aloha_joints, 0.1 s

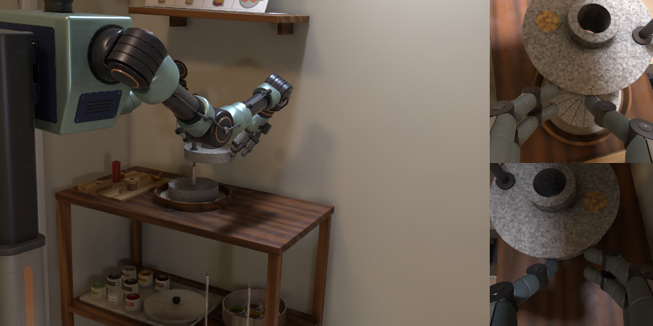R joints 51 -6 57 28 -107 5, 634 -66 1044, -7 50 -86, 99 13 -1, 28, tips 0 -23 146, 12 22 147, -12 21 146. L joints 49 -1 61 31 -109 6, 631 110 1043, -6 -49 -87, -100 9 1, 28, tips 0 23 146, 12 -22 147, -12 -21 147. Torso joints 814. Base. Camera -777 -1201 1490, 76 60 -26, 63 -78 5
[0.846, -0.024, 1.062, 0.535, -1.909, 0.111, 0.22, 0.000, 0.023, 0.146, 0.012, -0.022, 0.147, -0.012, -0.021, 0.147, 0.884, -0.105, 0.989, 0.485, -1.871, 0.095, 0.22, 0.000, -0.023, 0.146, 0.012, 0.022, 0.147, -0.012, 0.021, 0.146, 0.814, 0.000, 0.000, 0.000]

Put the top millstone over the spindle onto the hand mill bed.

[0.834, -0.052, 1.084, 0.564, -1.888, 0.155, 0.10, 0.000, 0.010, 0.142, 0.012, -0.009, 0.143, -0.012, -0.022, 0.146, 0.869, -0.133, 1.011, 0.511, -1.854, 0.136, 0.10, 0.000, -0.012, 0.143, 0.012, 0.012, 0.144, -0.012, 0.022, 0.146, 0.815, -0.001, 0.009, 0.000]
